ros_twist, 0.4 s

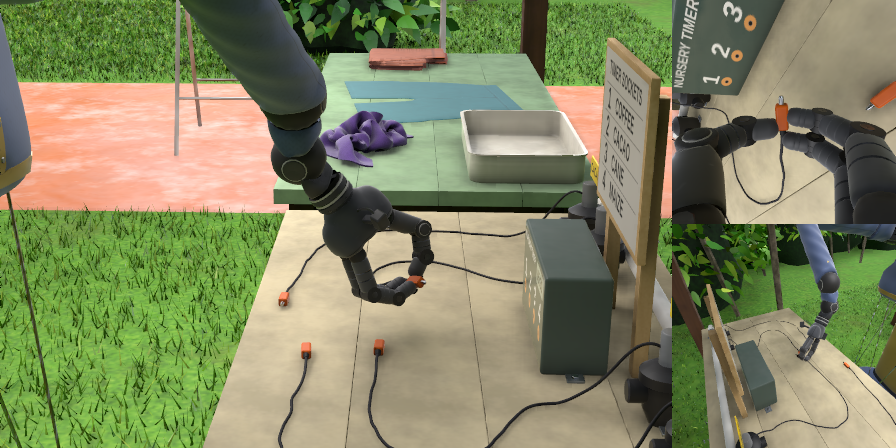R 772 161 68, 55 31 -77, -50 -62 -61, 5, tips 0 -17 159, 15 12 160, -15 9 160. Camera 1083 -1346 664, -26 91 -31, 96 27 -1

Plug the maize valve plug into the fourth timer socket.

twist: {linear: {x: 0.131, y: -0.131, z: 0.002}, angular: {x: -0.80, y: -0.17, z: 0.87}}
gripper: {position: 0.000}
thumb: {thumb_x: 0.000, thumb_y: 0.000, thumb_z: 0.000}
index: {index_x: 0.000, index_y: 0.000, index_z: 0.000}
middle: {middle_x: 0.000, middle_y: 0.000, middle_z: 0.000}
